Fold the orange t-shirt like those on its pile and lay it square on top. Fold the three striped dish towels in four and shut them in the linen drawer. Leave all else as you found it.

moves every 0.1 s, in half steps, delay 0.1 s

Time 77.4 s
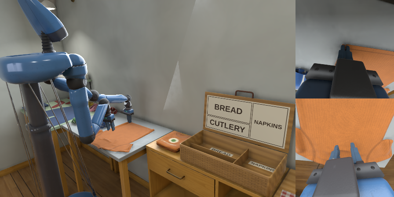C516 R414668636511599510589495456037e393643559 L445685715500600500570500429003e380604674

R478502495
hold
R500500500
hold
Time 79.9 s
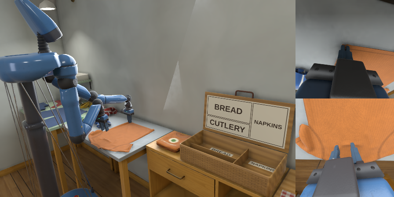C516 R404668639511599508583495445037e375644565 L446685714500600500570500429003e375607681

L496500500500494500500 B499516484
L496500500500494500500 B498516484
L496500502500494500500 B498516484
L496498502500494500500 B499517484
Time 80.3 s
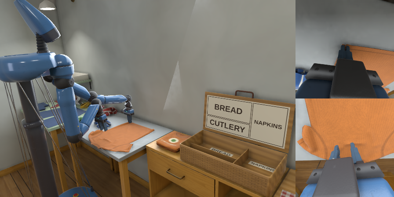C516 R401668640512599508581495441037e370644567 L446685714500600500570500428003e374608683

L496498502500494500500 B499517484
L496500502500494500500 B499517484
L496500502500494500500 B499516484
L496500502500494500500 B499516483
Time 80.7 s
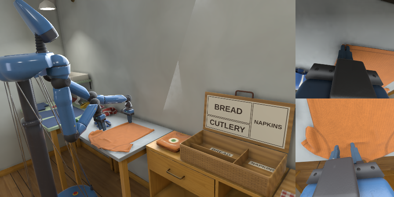C516 R398668642512599507577495437037e363644571 L446685714500600500570500428003e373610687

L496500500500494500500 B498516483
L496500500502494499500 B498516484
L496500502502494499500 B499516485
L496500502500494500500 B499516485
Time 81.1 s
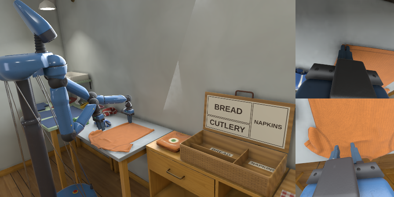C516 R396668644513599506574495433037e357644575 L446685713500600500569500428003e371611690

L496500502498494501500 B499516485
L496500502500494500500 B499515485
L498498501500494500500 B499514486
L497500499500494500500 B499513487
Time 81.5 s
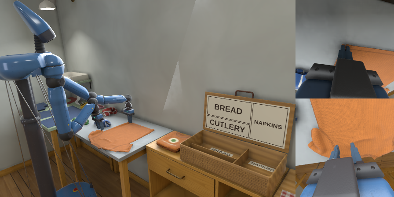C516 R394668646513599506571495430037e352644578 L446685713500600500570500428003e370612692

L496500500500496500500 B499513487
L496500500500496500500 B499512487
L498500501500496500500 B499512488
L498500501500496500500 B499511490
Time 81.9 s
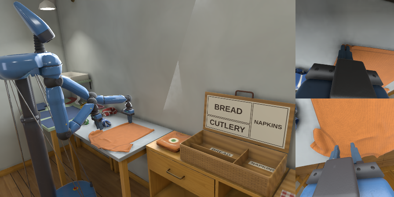C516 R392668647513599505568495427037e348644581 L447685713500600500569500428003e370613695

R500500500 L498498501500496500500 B499510490
B499509491
L500500500500498500500 B499509492
L498500501500496500500 B499508493
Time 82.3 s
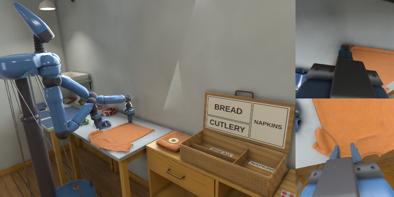C516 R390668649513599505566495425037e344644585 L447685713500600500569500428003e369613697

B500506493
L498500501500498500500 B500505494
L499500498 B500505495
B499504497
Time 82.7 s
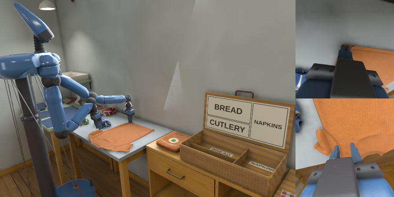C516 R390668649513599505565495424037e342644586 L447685713500600500569500428003e369613698

B499502498
L498498501500498500500 B500501498
hold
hold
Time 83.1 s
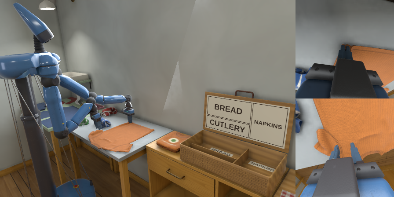C516 R389668649513599505564495423037e341644587 L447685712500600500569500428003e369614699

hold
hold
hold
hold
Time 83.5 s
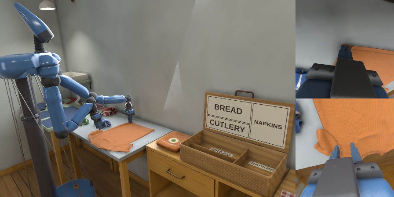C516 R389668649513599505564495423037e341644587 L447685712500600500569500428003e369614699

R494500505503508501500 L498498501496500497500
R487502513508516503500 L498498501496500496500
R479504521511522504500 L496498502492500493500
R476504523513528503500 L497496504490500489500
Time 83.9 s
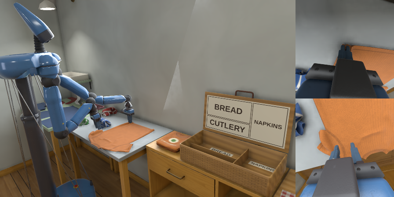C516 R387669652512599508555500417037e341644586 L447685713504600496569495428003e366616699

R474504524513530505500 L497496504490500489500
R473504527514530506500 L496496502488498490500
R475506526513530505500 L496498502488498490500
R476508523513530505500 L499498503490500489500
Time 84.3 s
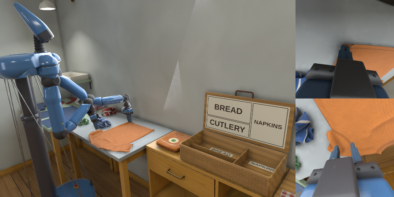C516 R381670658512598515534510407037e340643584 L446684713512599488569483430003e362620701

R476508523513530505500 L499498503490500489500
R474508524510532506500 L496498502491500491500
R472508525504532509500 L496500502492500493500
R472506525500530509500 L499500503492500493500
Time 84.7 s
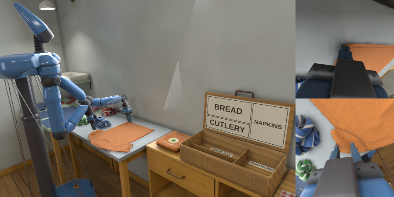C516 R376672662512597519513517402037e339643583 L445684714518597482568475431003e358623702

R474508524496532511500 L499500503492500493500
R474510524496532511500 L498500501492500493500
R478512522496532511500 L498500501492500493500
R479514517495530512500 L498498501494500492500
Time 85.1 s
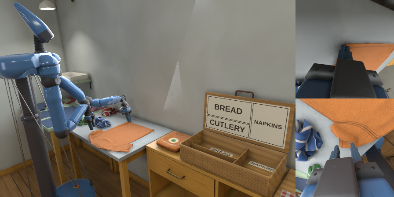C516 R370674669508599513484515402037e342643589 L445684714523594476566466433003e355625704

R484520512490526512500 L500498500495500494500
R489526510487522511500 L500500500
R496526504487516509500
R499522503487508506500
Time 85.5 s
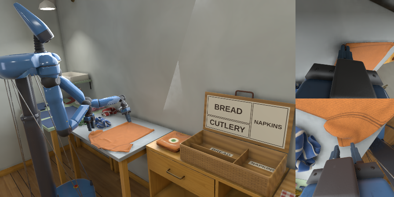C516 R367679671502600505468505406037e343643594 L445684714526593474565463434003e354626704

R500512500493502504500
L499500498499500498500
R497498499500500500500
hold
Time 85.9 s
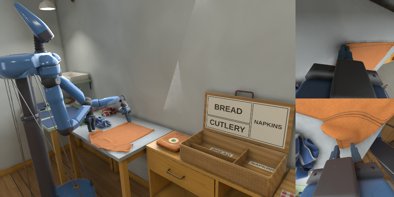C516 R367681671500600500465500406037e344643597 L445684714527593474565463434003e354626704

R500500500 L500498500
hold
R500506500
R499512498
R499520498
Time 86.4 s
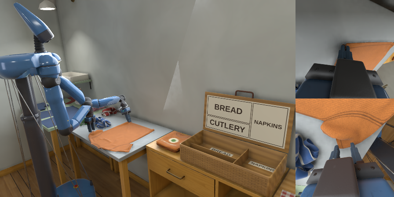C516 R367682671500600500465500406037e344643596 L445684714527593474565463434003e354626704

R499524498
R499520498
R499512498500500500497
R499506498500500500496
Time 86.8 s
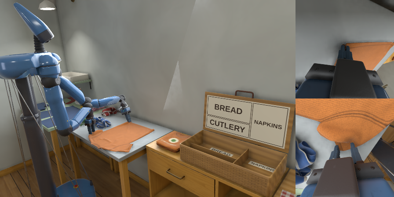C516 R367686670500600500465500406037e344643595 L445684714527593474565463434003e354626704

R499506498500500500509
hold
hold
hold
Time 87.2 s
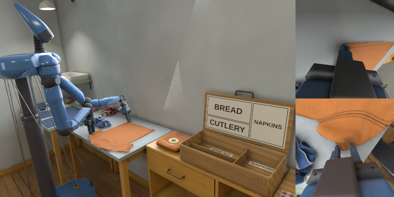C516 R367686670501600500465501406033e344643595 L445684714527593474565463434003e354626704

hold
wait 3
R499506498498500501493
hold
hold
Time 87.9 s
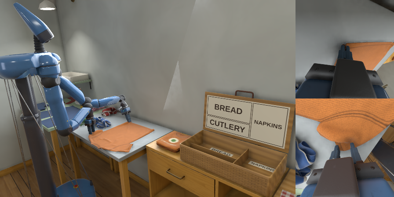C516 R367686670500600500465500406036e344643595 L445684714527593474565463434003e354626704

hold
hold
hold
R498506496500500500492
R497506495
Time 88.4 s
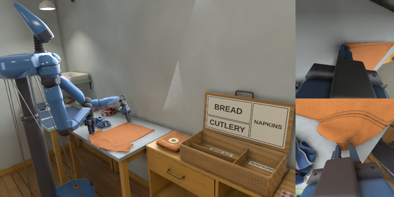C516 R367686670500600500465500406022e344643595 L445684714527593474565463434003e354626704

R498506492498500501493
R497506490
R497506490500500500494
R496506491
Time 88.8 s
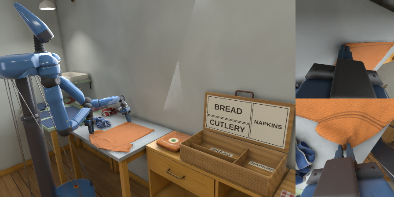C516 R366686669500600500465500406008e343643594 L445684714527593474565463434003e354626704

R496506491498500501495
R497506490
R497506490
R497506490
